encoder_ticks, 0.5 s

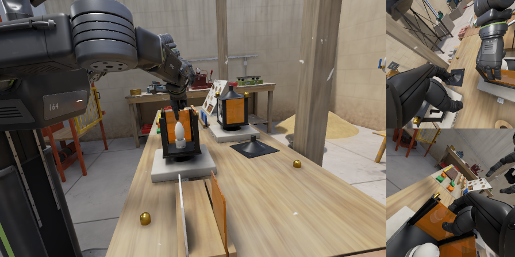R joints 94 9 -103 91 112 -35 -27, 431 164 182, 0 13 -99, -12 98 13, 15, tips 13 26 104, 20 53 105, 5 52 105, -8 34 53, -18 33 49. L joints 131 78 -117 121 92 -62 19, 462 281 302, 0 0 -100, -90 44 0, 48, tips 13 -9 105, 20 -69 105, 5 -69 105, -8 -34 55, -18 -33 50. Torso joints 699. Base. Camera 529 -568 339, -5 96 -28, 100 3 -8
3121,2154,878,3083,3323,1644,1741,15,13,26,104,20,53,105,5,52,105,-8,34,53,-18,33,49,3539,2937,717,3430,3100,1343,2259,48,13,-9,105,20,-69,105,5,-69,105,-8,-34,55,-18,-33,50,699,0,0,2048

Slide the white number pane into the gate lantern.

3168,2168,921,3096,3350,1595,1762,20,13,23,104,20,55,105,5,55,105,-8,34,56,-18,33,50,3539,2937,717,3431,3100,1343,2260,48,13,-9,105,20,-70,105,5,-69,105,-8,-34,55,-17,-33,50,699,0,0,2048
